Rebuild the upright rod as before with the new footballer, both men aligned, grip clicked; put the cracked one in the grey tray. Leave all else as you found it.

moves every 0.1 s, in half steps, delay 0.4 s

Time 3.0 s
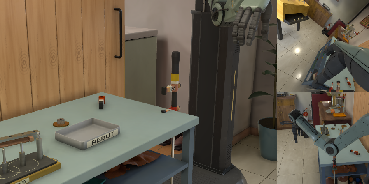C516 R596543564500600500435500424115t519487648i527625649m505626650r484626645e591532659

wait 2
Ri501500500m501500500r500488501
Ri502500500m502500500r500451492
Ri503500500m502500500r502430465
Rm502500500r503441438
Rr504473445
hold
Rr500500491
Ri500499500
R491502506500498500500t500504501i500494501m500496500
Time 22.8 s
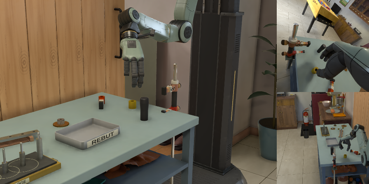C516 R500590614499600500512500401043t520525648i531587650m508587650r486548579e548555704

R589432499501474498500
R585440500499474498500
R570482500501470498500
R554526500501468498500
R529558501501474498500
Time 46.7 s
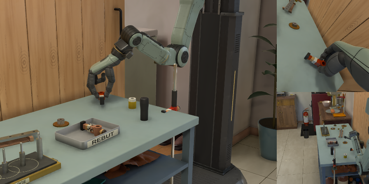C516 R463608627500600500400500495016t520537648i531572650m508573650r486549571e544582695

R500460500e500460500
R500458500e500460500
R500460500e500460500
R500460500e500460500
R500462500e501460502
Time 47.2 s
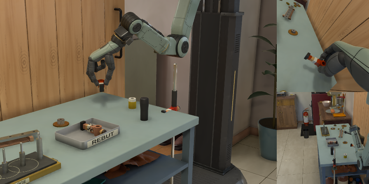C516 R463595627500600500400500495016t519537648i531572650m508573650r486551568e544571695

R500460500e500460500
R500460500e500460500
R500458500e500460500
R500462500e501460502
R500462500e501460502
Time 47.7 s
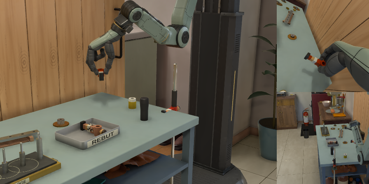C516 R463584627500600500400500495016t519537648i531572650m508573650r486552567e544560695

R500460500e500460500
R500458500e500460500
R500462500e501460502
R500458500e500460500
R501460502e500460500
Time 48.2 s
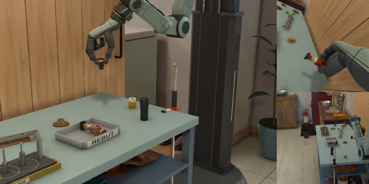C516 R463573627500600500400500495016t519537648i531572650m508573650r486552567e544549695

R500460500e501460502
R500462500e501460502
R502464499e501460502
R502472499e503462503
R500482500e503474503
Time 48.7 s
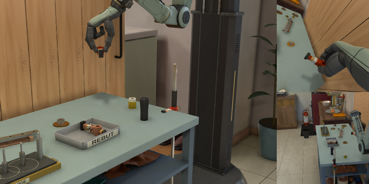C516 R463562627500600500400500495016t519537648i531572650m508573650r486552567e544537695

R500492500
hold
hold
Rt501515495m500489495
hold
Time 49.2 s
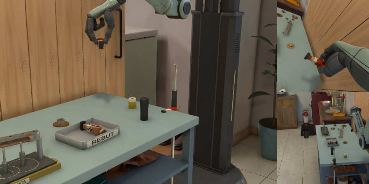C516 R464554627500600500400500495016t519537648i531572650m508573650r486552567e544527695

hold
R512500499
R528504497
R552508493
R575510487
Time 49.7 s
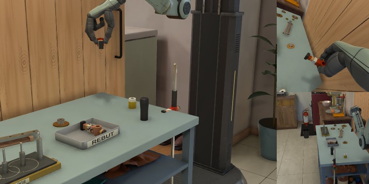C516 R464554627500600500400500495016t519537648i531572650m508572650r486552567e544527695

R592512482500502500500
R601514482t501518495i499492497
R603516483t501521494i498491497m499488495
R603516481t501523493i498490496m499487494
R603516481499502498500
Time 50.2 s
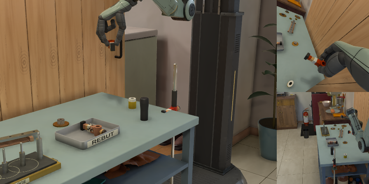C516 R477556624500600500400500495016t519537648i531572650m508572650r486552567e550529697

R601516482t502523493
R603516481
R603518481
R599516482501502498500
R591514484
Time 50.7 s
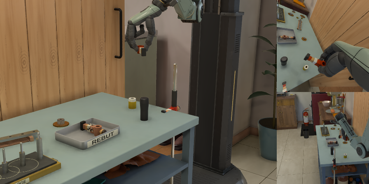C516 R505560620499600500400499497015t518537648i530571649m508572650r486552567e561532702

R569510486
R545508490
R524504496t503522493i499492497
R506500498t502516495i499495498m500490495
hold
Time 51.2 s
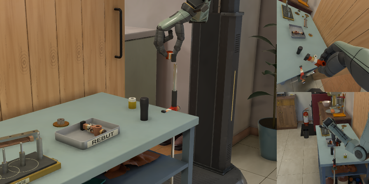C516 R532565615499600500400499498015t518537648i530571649m508572650r486552567e568533702

hold
R500508500
R500518500
R500520500
R500520500500502500500
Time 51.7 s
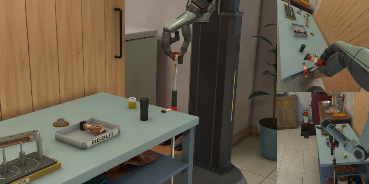C516 R536565614500600500400500498016t519537648i530571649m509572649r486552567e569533701

R500524500498514501500
R500532500498524501500
R500538500500530500500
R500542500502534499500t503519494i499493498m499488495
R500542500500536500500t503521493i499492497m499487494
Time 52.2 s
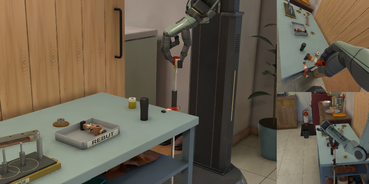C516 R536570614500600500400500500016t519537648i530571649m509572649r486552567e569533702

R500542500500536500500t503523492i499491497m499486494
R500536500500534500500
R500532500500534500500
R500530500500536500500
R500528500500536500500
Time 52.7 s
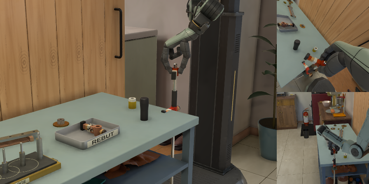C516 R536582614500600500405500531016t520537648i530571649m509572649r486552567e569531696

R498526501499534498500
R498526501499532498500
R500524500500526500500
R500520500500520500500
R500510500t502519494i499492498m498487494
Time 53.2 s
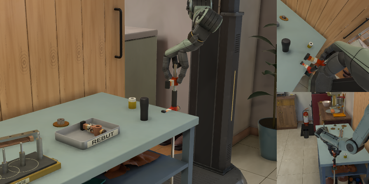C516 R536591614499600500421500561015t520537648i531571649m509572650r486552567e568527685

Rt501515496i499494498m498489495
Rm499489495
hold
Rt501512497i499496499m500492497
Rt500504499i500499500m499497499
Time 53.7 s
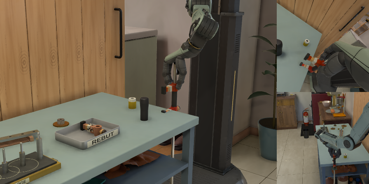C516 R536596614500600500433500574015t520537648i531571649m508572649r486552567e566524679

Rt500500499i500501500m499500500
R500500500t500499500m500501500
Ri500501500m500501500
Ri500501500m500501500
Rt500498500i500503500m500503500
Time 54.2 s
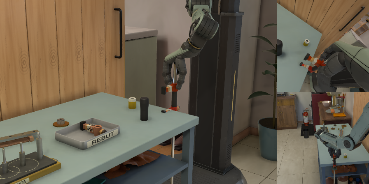C516 R536596614500600500433500574017t519536648i531572650m508573650r486552567e566524679

Rt500494500i500508500m500509500r500498504
Rt500490500i500511500m500511500r500497507
Rt500490500i500513500m500512500r500497509
Rt500494500r500499507
Rr500500505
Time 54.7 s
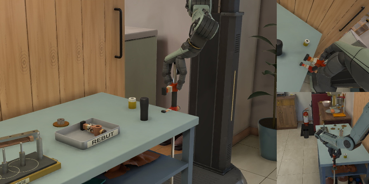C516 R536596614500600500433500574023t519534648i531575649m508576650r486552567e566524679

Rr500500503
hold
Rr500500501
R500492500500490500500
R500484500500478500500
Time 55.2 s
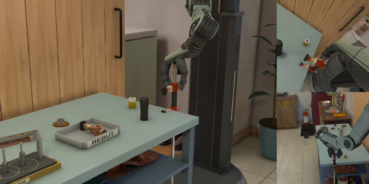C516 R536596614500600500433500574047t519523649i531589649m508589650r486549578e566524679

R501480502500472500500
R501480502500470500500
R502476499500468500500
R502472499500468500500
R500460500500468500500
R500446500500468500500
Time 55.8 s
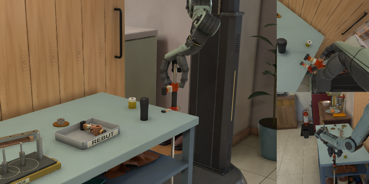C516 R536593614500600500423500564047t519523649i531589649m508589650r486549579e567526683

R501438502501470502500
R501436502501470502500
R500436500500468500500
R498438499500468500500
R487442499500466500500
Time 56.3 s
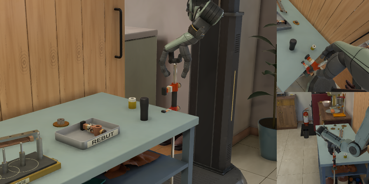C516 R536582614501600500407500538047t519523649i531589649m508589650r486549579e569530692

R473454501500466500500
R448492499500478500500
R423532499500490500500
R413554498
R411560499
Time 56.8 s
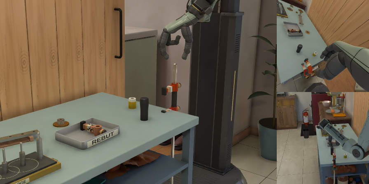C516 R535565614500600500400500507047t519523649i531589649m508589650r486549579e569532699

R413562500
R418566501
R426572501
R436580500
R454584500
